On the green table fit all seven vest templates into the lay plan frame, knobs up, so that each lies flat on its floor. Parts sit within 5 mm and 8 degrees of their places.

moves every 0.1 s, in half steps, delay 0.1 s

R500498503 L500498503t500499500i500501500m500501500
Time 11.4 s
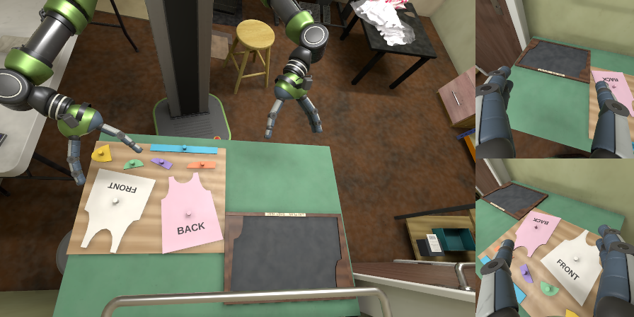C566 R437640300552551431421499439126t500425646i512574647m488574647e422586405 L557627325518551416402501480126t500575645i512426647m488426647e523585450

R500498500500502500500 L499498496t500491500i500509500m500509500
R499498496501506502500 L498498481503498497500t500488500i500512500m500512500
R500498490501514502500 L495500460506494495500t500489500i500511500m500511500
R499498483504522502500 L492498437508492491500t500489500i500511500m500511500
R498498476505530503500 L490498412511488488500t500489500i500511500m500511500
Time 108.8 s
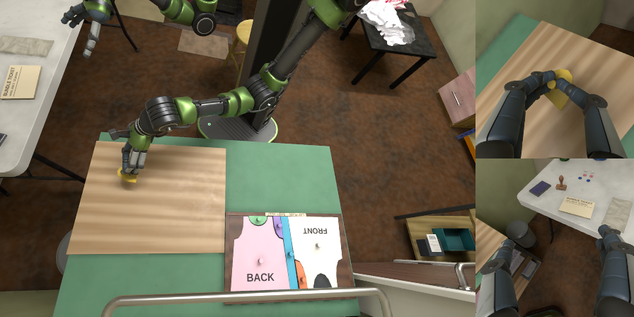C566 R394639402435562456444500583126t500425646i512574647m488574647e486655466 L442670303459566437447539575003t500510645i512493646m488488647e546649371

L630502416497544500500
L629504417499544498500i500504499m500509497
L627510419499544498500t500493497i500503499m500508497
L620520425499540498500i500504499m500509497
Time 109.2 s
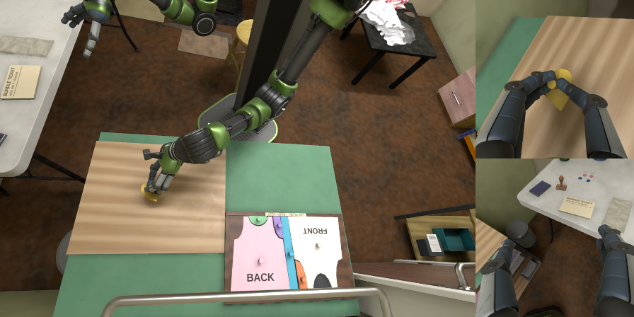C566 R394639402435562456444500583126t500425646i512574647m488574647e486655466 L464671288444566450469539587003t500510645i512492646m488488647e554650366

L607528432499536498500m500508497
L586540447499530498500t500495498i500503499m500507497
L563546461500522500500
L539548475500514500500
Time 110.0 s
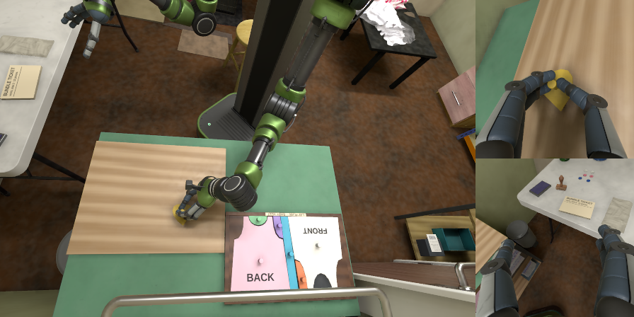C566 R394639402435562456444500583126t500425646i512574647m488574647e486655466 L481682277434565463488540591003t500511645i512492646m488488647e558649359

L501510502
hold
hold
hold
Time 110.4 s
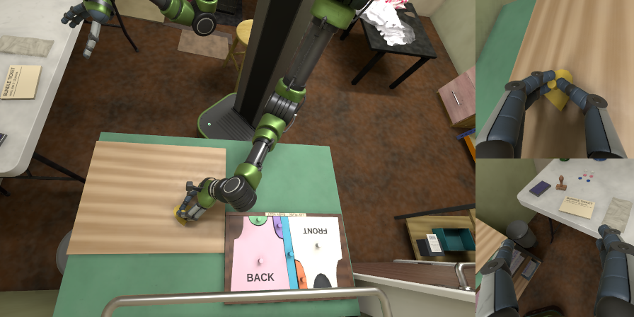C566 R394639402435562456444500583126t500425646i512574647m488574647e486655466 L481684277434565462487540591003t500510645i512492646m488488647e558649359

hold
L501498502t500496498i500502499m500506498
Lt500499500i500501500m500502500
L501496502t500501500i500499500m500499500
L501494502t500502500i500498500m500498500
L501492502t500504500i500496500m500497500
L501486502t500505500i500495500m500496500
L501472502t500514500i500484500m500488499
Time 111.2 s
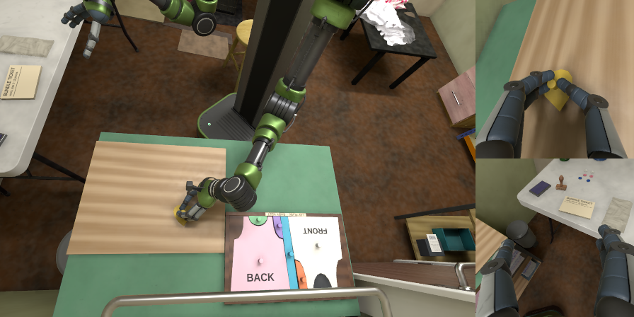C566 R394639402435562456444500583126t500425646i512574647m488574647e486655466 L482683277435566462487540591008t500513645i512490647m488485647e558649359

L501458502500498500500t500514500i500482500m500485499
L498454501500490500500i500487500m500490499
L498460501500480500500t500505500i500494500m500496500
L498474504500468500500
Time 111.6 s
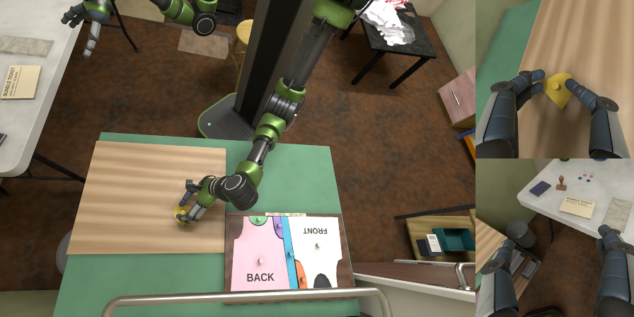C566 R394639402435562456444500583126t500425646i512574647m488574647e486655466 L481677277436566460484540590037t500527645i512473647m488472646e558649360

L498486504500458500500m500501500
L498492504500452500500
L498496504500450500500
L498498504500448503500
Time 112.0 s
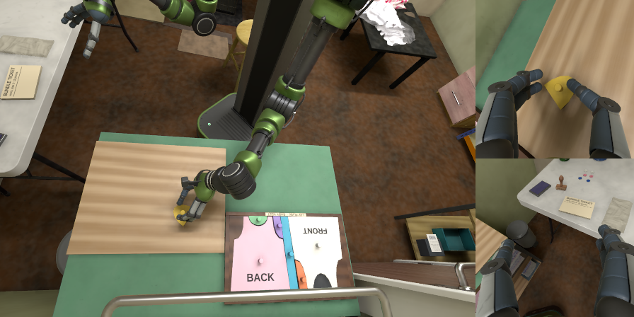C566 R394639402435562456444500583126t500425646i512574647m488574647e486655466 L481676277446566448466539585037t500527645i512473647m488473647e559651365

L497498503500448503500
L497498503498448501500
L497498503500448500500
L497498503500448500500
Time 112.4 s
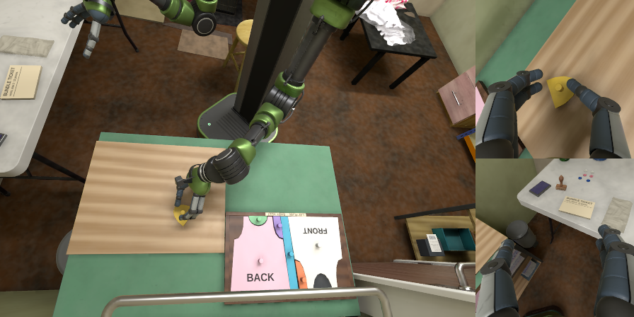C566 R394639402435562456444500583126t500425646i512574647m488574647e486655466 L481676277462566435444539573037t500528645i512473647m488473646e559652371

L497498503498446501500
L497498503498446501500
L497498503498448501500
L496498501500448503500
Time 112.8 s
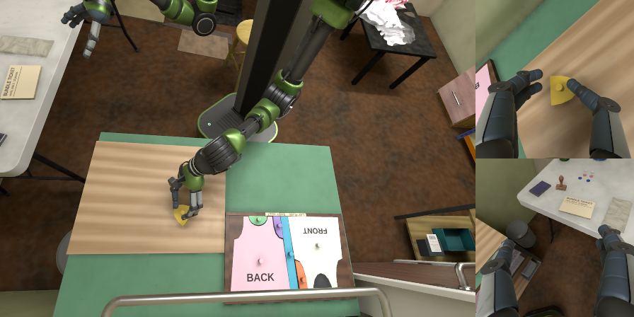C566 R394639402435562456444500583126t500425646i512574647m488574647e486655466 L481676277482566427425539553037t500528645i512473647m488473646e558652373

L496498501500448503500
L496498501501448502500
L496498501500448500500
L496496501500448500500
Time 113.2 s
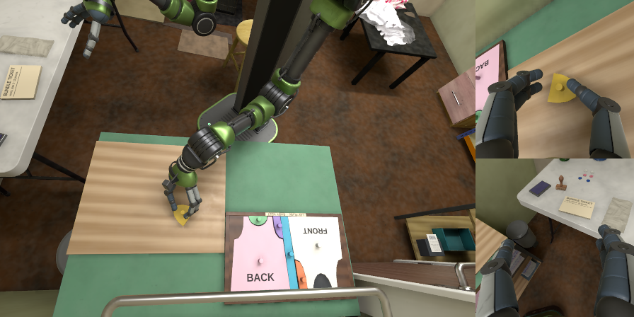C566 R394639402435562456444500583126t500425646i512574647m488574647e486655466 L481676277503566425413539531037t500528645i512473647m488473646e554651372

L496498501498448501500
L494496499498446501500
L497498500498446501500
L497498500500448500500
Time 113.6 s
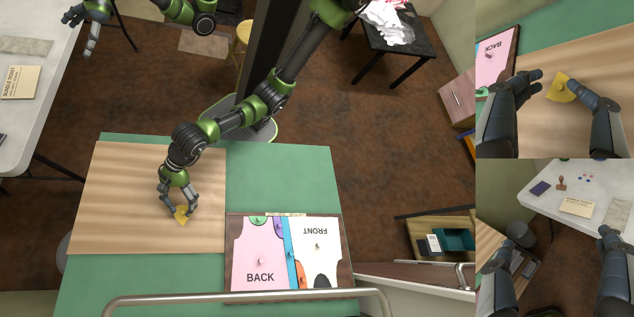C566 R394639402435562456444500583126t500425646i512574647m488574647e486655466 L480675277526566429408539501037t500528645i512473647m488473646e547649370

L497498500500450500500
L497498500498452501500
L499498498498456501500
L499498498498464501500
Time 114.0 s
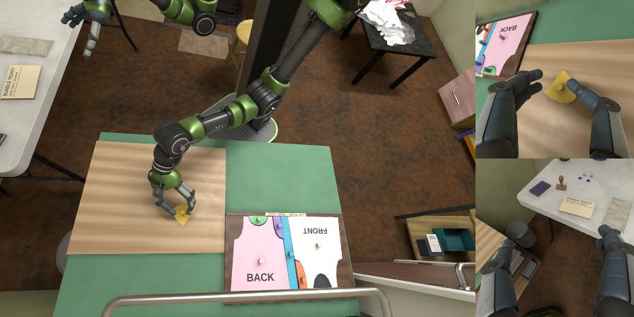C566 R394639402435562456444500583126t500425646i512574647m488574647e486655466 L480676277542566437410538480037t500528645i512473647m488473646e540646366

L499498498500470500500
L500498500500476500500
L500500500501482502500
hold
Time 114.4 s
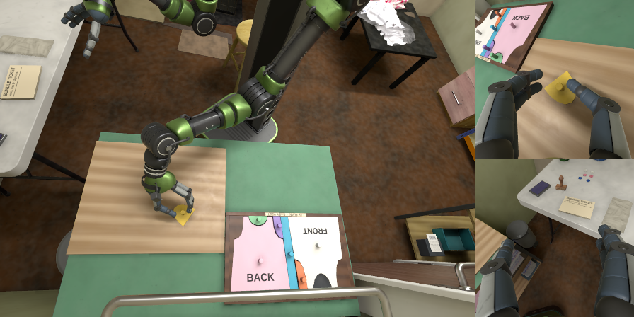C566 R394639402435562456444500583126t500425646i512574647m488574647e486655466 L480675277552566445415538465037t500528645i512473647m488473646e535643364

hold
hold
hold
L503512497t500496500i500505500m500504500
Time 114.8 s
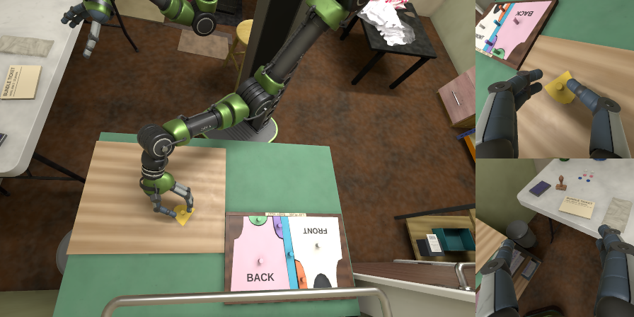C566 R394639402435562456444500583126t500425646i512574647m488574647e486655466 L480676277553566447415538463037t500528645i512473647m488473646e535642363

L503524495m500505500
L505534496t500496500i500505500
L503536497t500496500i500505500m500505500
L503532500t500496500i500505500m500505500
